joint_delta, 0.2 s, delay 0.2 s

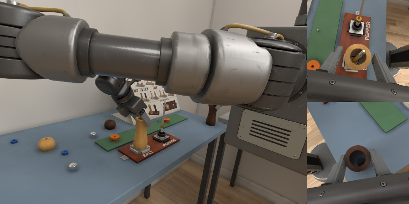R joints 109 84 -118 125 -46 16 -117, 408 -353 109, 22 61 -76, 94 -34 0, 49. L joints 95 52 -100 123 -45 13 -108, 443 153 131, -3 -64 -76, -100 4 0, 63. Torso joints 729. Camera -19 605 392, 65 -71 -28, -72 -69 9

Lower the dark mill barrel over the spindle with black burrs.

R522505522512471513523490 L513518504502490521496500
